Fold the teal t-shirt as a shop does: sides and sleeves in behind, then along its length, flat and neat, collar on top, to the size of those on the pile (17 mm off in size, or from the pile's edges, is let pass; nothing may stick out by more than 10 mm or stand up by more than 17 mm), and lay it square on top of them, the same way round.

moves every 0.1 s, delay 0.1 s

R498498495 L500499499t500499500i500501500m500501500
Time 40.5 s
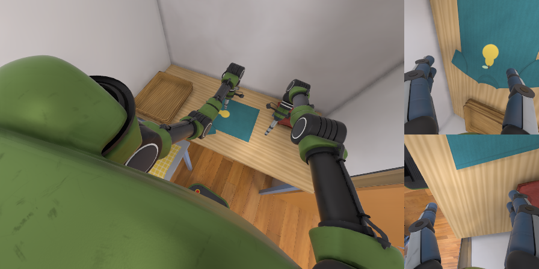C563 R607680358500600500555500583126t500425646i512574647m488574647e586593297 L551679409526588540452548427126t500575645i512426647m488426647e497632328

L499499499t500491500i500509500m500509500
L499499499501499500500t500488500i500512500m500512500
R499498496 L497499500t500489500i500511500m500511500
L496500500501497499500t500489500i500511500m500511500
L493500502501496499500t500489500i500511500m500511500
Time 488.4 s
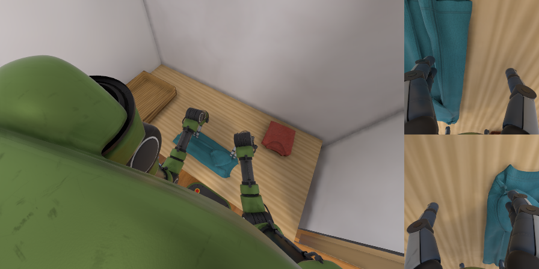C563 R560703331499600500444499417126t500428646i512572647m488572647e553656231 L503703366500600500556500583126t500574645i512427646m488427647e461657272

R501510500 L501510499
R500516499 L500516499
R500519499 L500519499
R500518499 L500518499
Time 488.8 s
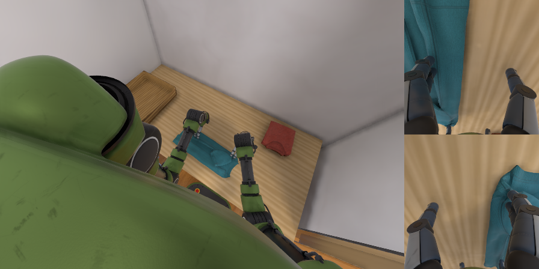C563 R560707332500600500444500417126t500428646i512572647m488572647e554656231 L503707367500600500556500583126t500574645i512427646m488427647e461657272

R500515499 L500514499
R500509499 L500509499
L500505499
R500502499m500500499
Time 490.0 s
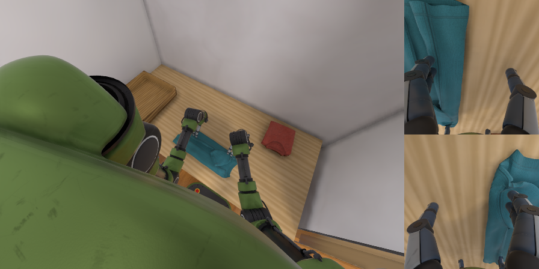C563 R553704336500600500444500417126t500428646i512571647m488571646e552655234 L500705369500600500556500583126t500574645i512427646m488427646e461657273

R447498524 L483504510
R456505520 L491511505
R467511514 L496516502
R482516507500500500500 L499516499
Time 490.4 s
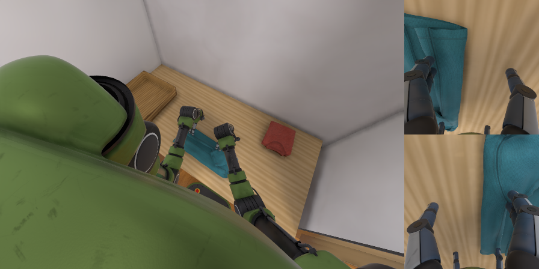C563 R536704343500600500444500417126t500428646i512571647m488571646e547652244 L494707372500600500556500583126t500574645i512427646m488427646e462657275

R492519502 L500513498
R498518500 L501509498
R500514499 L501505499
R501509499
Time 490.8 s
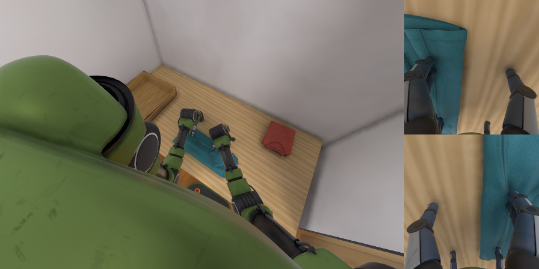C563 R533710345500600500444500417126t500428646i512571647m488571646e545651247 L494712373500600500556500583126t500574645i512427646m488427646e462657275

R501505499
L500496498i500501501
L500491499m500501501
R500497498 L497483501
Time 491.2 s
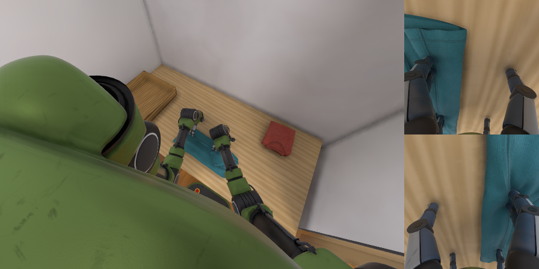C563 R533711345499600499444499417126t500428646i512573646m488572646e545651248 L494711373500600499556501583126t500574645i512427647m488427646e462657275

R500492498m500499501 L492478504
R497484501i500498501 L483481510
R493478505 L477488514
R484481513 L478497514
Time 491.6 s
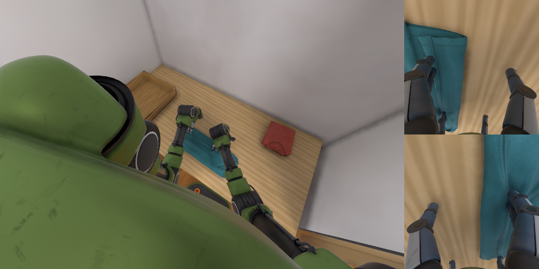C563 R532708345500600500444499417126t500428646i512571647m488571647e545651247 L491705375500600500556500583126t500574645i512427647m488427647e462657276

R478489518 L483503511
R478497517i500501500 L491511505
R484503512 L496516501
R492510505 L500517499
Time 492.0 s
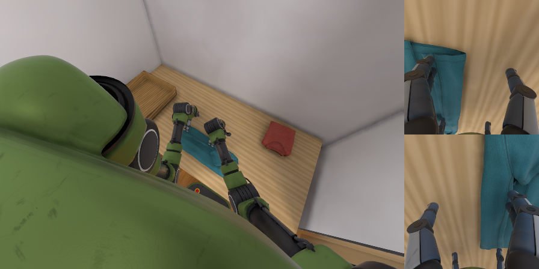C563 R526705351500600500444500417126t500428646i512572647m488571647e542648253 L485707379500600500556500583126t500574645i512427647m488427647e463657279

R497516501 L501514498
R499517499 L501509498
R500514499
R500509499 L500502499
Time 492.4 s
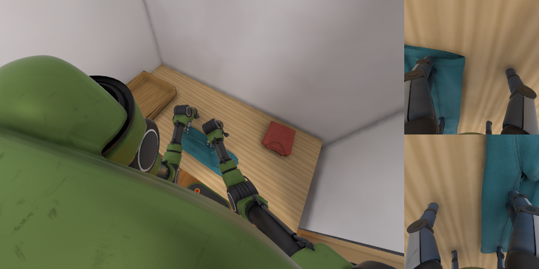C563 R524710352500600500444500417126t500428646i512572647m488571647e541646256 L485711379500600500556500583126t500574645i512427647m488427647e463657279

R500505499
Ri500499500 L500501498
L500499498
R500497499 L500494498
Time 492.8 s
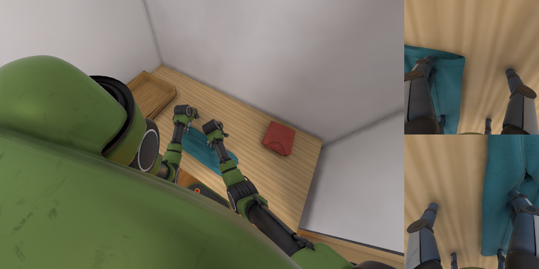C563 R524711353500600499444499417126t500428646i512572646m488572647e541646257 L485712379500600499556501583126t500574645i512427647m488427647e463657280

R500491499 L500489498m500500499
R497483501 L499483499
R492478505 L499480499
R483481511 L497479499m500499500
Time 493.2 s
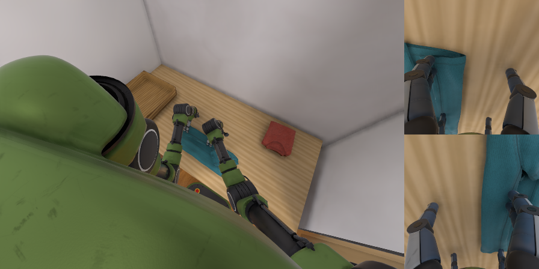C563 R523708353500600500444500417126t500428646i512572647m488571647e541646256 L485708379500600500556500583126t500574645i512427647m488427646e463657279

R477488516 L494481499500501500500
R478497515 L491482500500502500500m500500501
R484503512 L488483500500503500500
R491511506 L487483500500503500500
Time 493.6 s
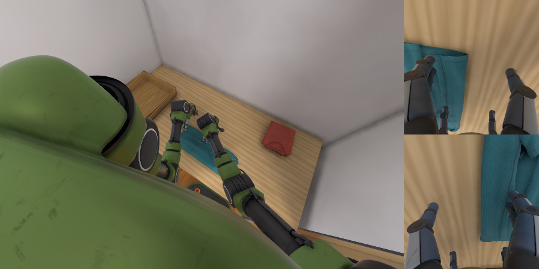C563 R516705358500600500444500417126t500428646i512572647m488571647e537642262 L483701379500600500557500582126t500574645i512427647m488426646e463657279

R496516501 L487483500500504500500
R499517499 L487483500
R501514498 L487483500500503501500
R501508499 L487485500500503501500
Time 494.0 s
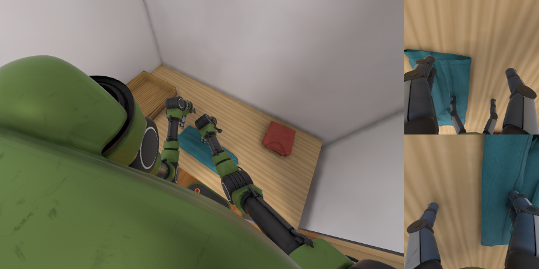C563 R515710359500600500444500417126t500428646i512572647m488571647e535640265 L478696379500600500561500580126t500574645i512427647m488427647e463657280

R501504499 L489486500500503500500
R500502499 L492490500500502500500
L495494499
L498497499
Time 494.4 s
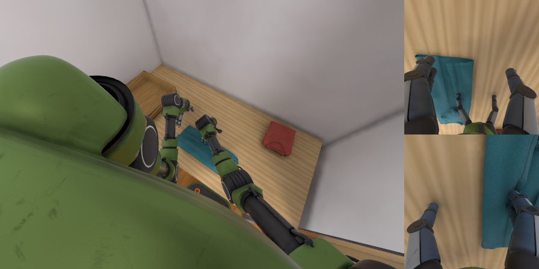C563 R515711359500600499444499417126t500428646i512572646m488572647e535640265 L474692380500600500563500578126t500574645i512427647m488427647e463657282

hold
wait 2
R500499498 L501497499
R500495498e500494499 L501493499e500494501
R500487498i500499501e500486499 L500485499e500486501
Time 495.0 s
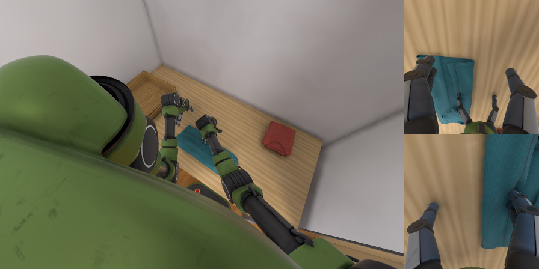C563 R515711359499600499444499417126t500428646i512572646m488572647e535639266 L474691380500600500563500578126t500574645i512427647m488427647e462657282

R500478499e500478500 L500477499e500478501
R500470499i500499500e500475500 L500470498e500475502
R501468499e500475500 L500468498e500474503
R501470498i500500499e500475500 L500470498e500474502
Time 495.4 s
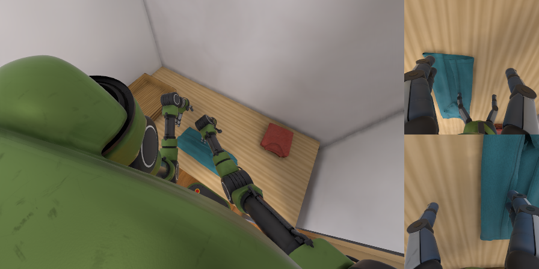C563 R515711359500600500444500417126t500428646i512571647m488571647e535641265 L474690380500600500563500578126t500574645i512427647m488427647e463658282

R501473498e500474501 L501473499e500474502
R500474499i500501500e500473501 L501474499e500474501
R500474499e500473501 L501474499e500474501
R500473499e500473501 L500473498e500474501
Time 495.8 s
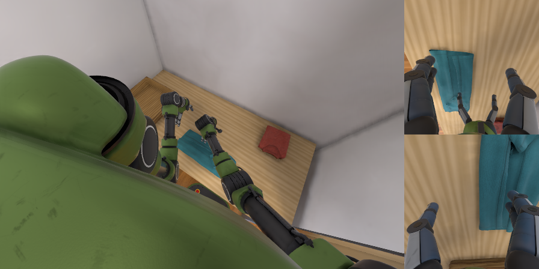C563 R515710359500600500444500417126t500428646i512571646m488571647e535641265 L474690380500600500563500578126t500574645i512427647m488427647e462658283

R500474498e500473501 L500474498e500474501
R501473498e500473501 L500474498e500474501
R501473498e500473501 L500473499e500474502
R501474499e500473501 L500474499e500474501
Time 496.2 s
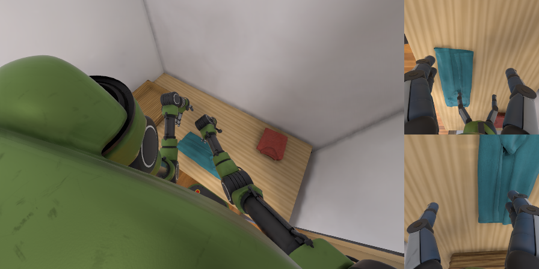C563 R515710359500600500444500417126t500428646i512572647m488571647e535641265 L474690380500600500563500578126t500574645i512427647m488427647e463658282

R500478499e499473502 L500478499e500474500
R500485499e499477503 L500486498e500479500
L501493498
hold
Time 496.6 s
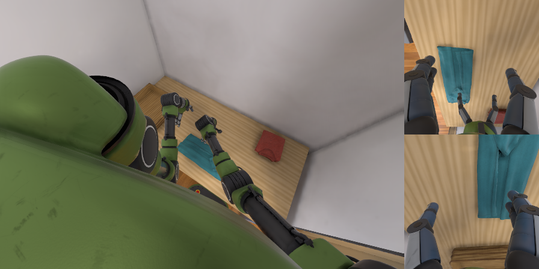C563 R515712359500600500444500417126t500428646i512572647m488571647e535640265 L474692380500600500563500578126t500574645i512427647m488427647e463657282

hold
L500498499
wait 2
B500503500
B499511500
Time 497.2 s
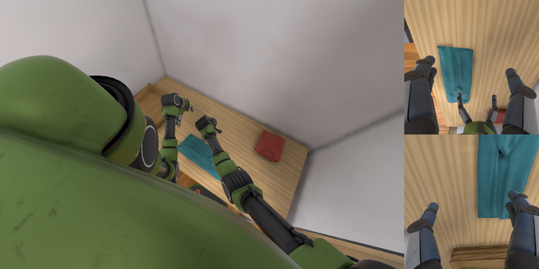C563 R515712359500600500444500417126t500428646i512572647m488571647e535640265 L474692380500600500563500578126t500574645i512427647m488427647e462657282

B499523500
B498536500
B498545500
R495501502 B498550500
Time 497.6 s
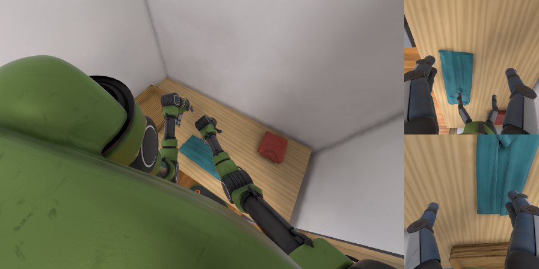C563 R513712360499600500444500417126t500428646i512572647m488571647e532640267 L473691381499600500563500578126t500574645i512427647m488427647e460657284

B498551500
B497548500
B498540500
B499529500
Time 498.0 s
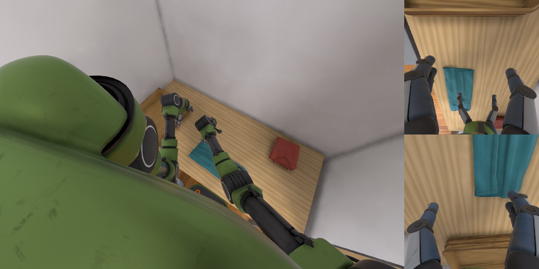C563 R515712359500600500444500417126t500428646i512572647m488571647e536640264 L475692379500600500563500578126t500574645i512427647m488427647e464657281

B499517500
hold
hold
hold
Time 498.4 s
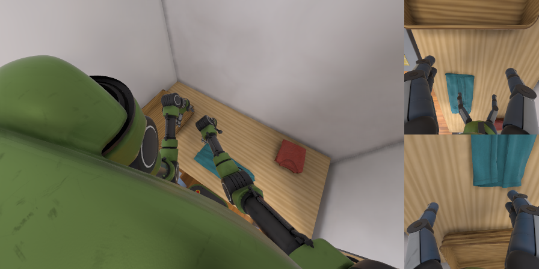C563 R516712358500600500444500417126t500428646i512572647m488571647e537640263 L475692379500600500563500578126t500574645i512427647m488427647e464657281

hold
hold
hold
hold
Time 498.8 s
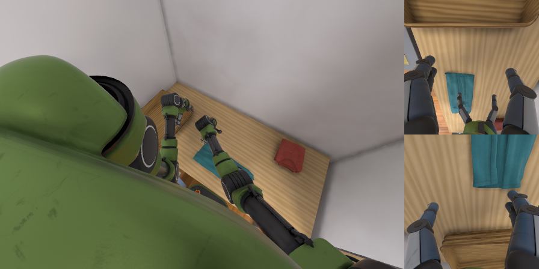C563 R514712359500600500444500417126t500428646i512572647m488571647e534640265 L474691380500600500563500578126t500574645i512427647m488427647e462657283

hold
hold
hold
hold
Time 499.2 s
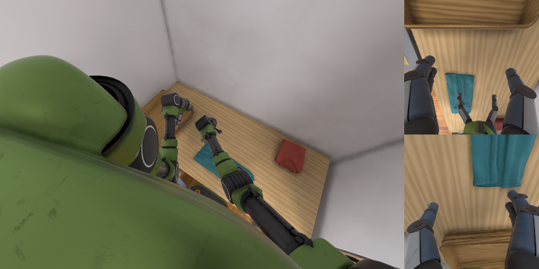C563 R515712359500600500444500417126t500428646i512572647m488571647e535640265 L474691380500600500563500578126t500574645i512427647m488427647e463657282

hold
R500499499500501500500t500503500i500497500m500497500 Lt500496500i500503500m500503500
R500499498500503500500t500511500i500488500m500489500 Lt500488500i500511500m500511500
R500499496501507500500t500511500m500489500 Lt500488500i500511500m500511500
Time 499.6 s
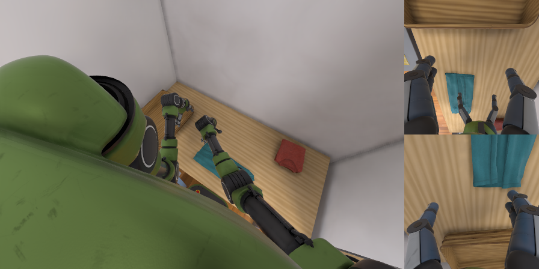C563 R515712359500600500444500417125t500428646i512571647m488570647e535640265 L474691380500600500563500578126t500573645i512428647m488428647e463657282

R500499495501511500500t500510499i500489499m500490499 Lt500489500i500510499m500510499
R500500494501517500500t500510499i500489499m500490499 Lt500489500i500510499m500510499
R500500493502522500500t500511500i500488500m500489500 Lt500489500i500510500m500510500
R500500491504530502500t500512500i500487500m500488500 Lt500489500i500512500m500512500
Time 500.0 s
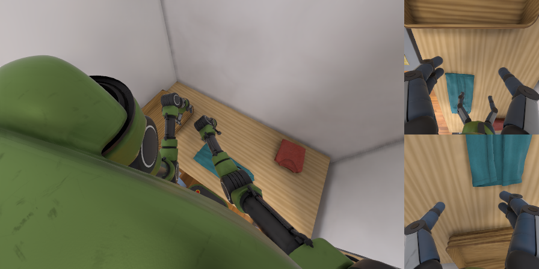C563 R515712358500600501434500425097t500442646i512556646m488556647e534639265 L474691380500600500563500578099t500558646i512442647m488442647e462657282

R500500489506536503500t500512500i500487500m500488500 Lt500489500i500512500m500512500
R500500486508543505500t500512500i500488500m500488500 Lt500489500i500512500m500511500
R499501484509547507500t500512500i500488500m500488500 Lt500489500i500512500m500512500
R499501482511550510500t500512500i500488500m500488500 Lt500488500i500512500m500512500
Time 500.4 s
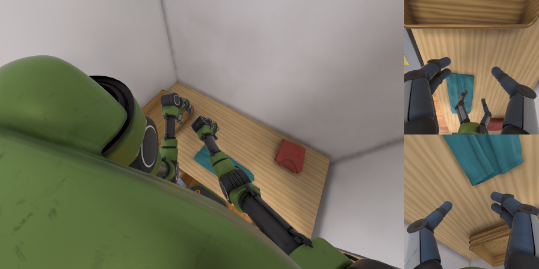C563 R515712355498600508410501457067t500457646i512541646m488542647e533639265 L474691380500600500563500578071t500544646i512456647m488456647e463657282

R499501481512551513500t500503500i500498500m500498500 Lt500489500i500511500m500512500
R500501480511552515500t500511498i500492499m500492499 Lt500496499i500503499m500503499
R500501480510552517500t500502500i500499500m500499500 L501500498500501500500t500488497i500509498m500509498
R500501480508551518500t500509498i500493499m500492499 L502501497500502500500t500497500i500502500m500502500
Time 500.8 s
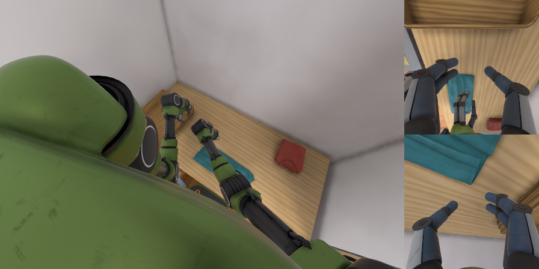C563 R514713349493597524402489517049t500467645i512532646m488533647e534642260 L474691380500600500563500578047t500532646i512468647m488468647e463657282

R499501480506550519500t500500501i500499501m500498501 L503502497500504500500t500491498i500507499m500507499
R499502481503549520500t500505500i500496500m500496500 L504503496500506500500t500503501i500499501m500500501
R499502481500549520500t500497501i500501501m500501501 L505505495500508500500
R499501481496548520500m500501500 L506507494500511500500i500498501
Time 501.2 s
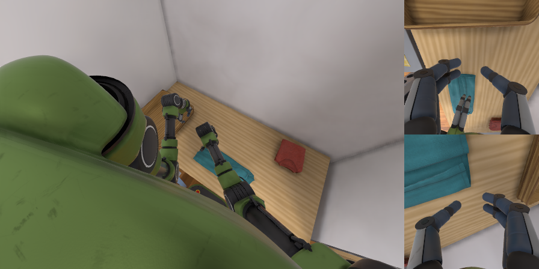C563 R513714343491592538434466567039t500472645i512528646m488528647e538647254 L475692379500600500566500575035t500525644i512473646m488473646e463657282

R499501481493547519500i500502500 L507509493500513500500
R499501481490547517500 L509511492500515500500
R498501482488547515500 L510512491500516500500
R498501483486547512500 L510512491501517500500
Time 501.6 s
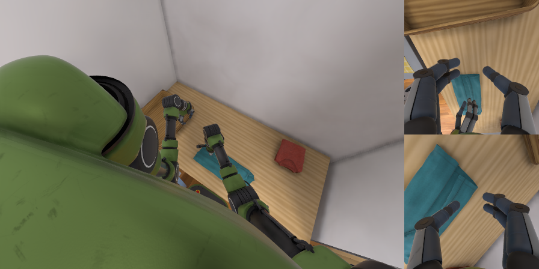C563 R513714337492593537490462592042t500470645i512528647m488529647e542649251 L477696377500600500576501565041t500529645i512471647m488471647e463657281

R498502483485547510500 L510512490501518500500
R497502483485548508500 L510512490500518499500
R497503483485549507500 L511512490500518499500
R496503483486549505500 L512513490500518500500
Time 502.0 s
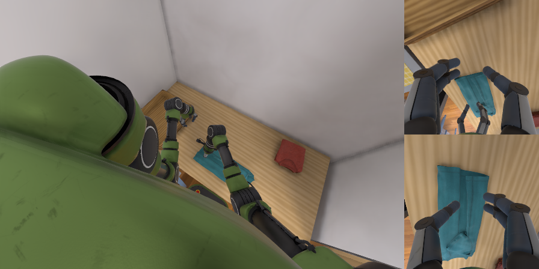C563 R512715331498597524547480586042t500470645i512529647m488529647e544649250 L481700374500600500588500547041t500529645i512471647m488471647e463657280

R496503484488550504500 L512513490500518500500
R495503485492550503500 L513513490500517500500
R495505485495551502500 L514513489500517500500
R493505486498551502500 L514513489499517500500
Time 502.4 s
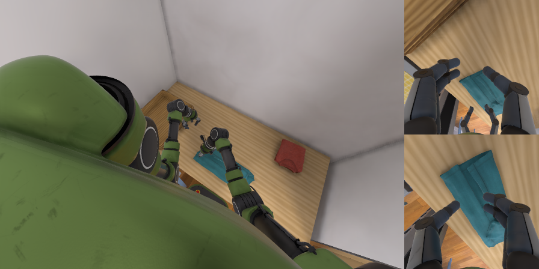C563 R510717326502600509589494546042t500470645i512529647m488529647e546651246 L485705371500600500596500527041t500529645i512471647m488471647e463657280

R493506488500550503500 L515513488499516500500
R492506489502547503500 L516513488499515500500
R492507491502543503500 L517514487499515500500
R491507493503537502500 L518514487499515500500
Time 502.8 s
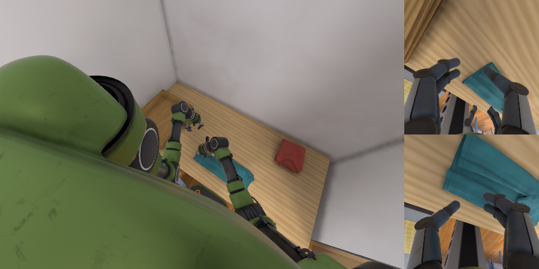C563 R508719322504600505599497487042t500470645i512529647m488529647e548655235 L490710368499600499600501507041t500529645i512471647m488471647e463657281

R490508495502531502500 L518514487499515500500
R489509497502524501500 L518514487499516500500
R489508499502517501500 L518514487499516500500
R489509500501511500500 L518514487499515500500
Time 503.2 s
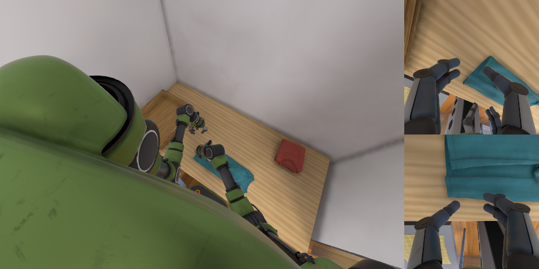C563 R504722321504600505586499449042t500470645i512529647m488529647e549656229 L496715364499600498599501489041t500529645i512471647m488471647e463657282

R489509501501506500500 L518514487499515500500
R488508503 L518514486499515500500
R488508504 L519514487499516500500
R489507505 L519514487499515500500
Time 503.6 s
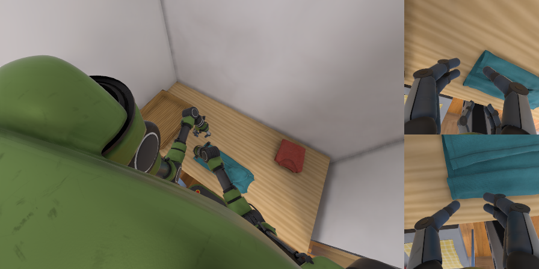C563 R500725321505600506581500441042t500470645i512529647m488529647e547656230 L502721360498600497595501470041t500529645i512471647m488471647e464657283

R490507505 L518513487499515500500
R491507504 L517512487499514500500
R492505504 L516511488499513500500
R494505502 L514510490499511500500
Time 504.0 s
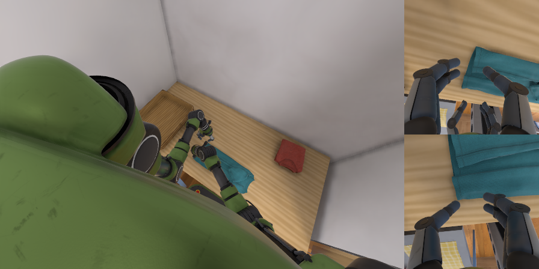C563 R497728324504600506581500441042t500470645i512529647m488529647e545655233 L508725355497600497588501453041t500529645i512471647m488471647e466657285

R495503502 L512508492499509499500
R496502501500501501500 L509506494499507499500
R497501501 L506504495500505500500
L504502496500503500500
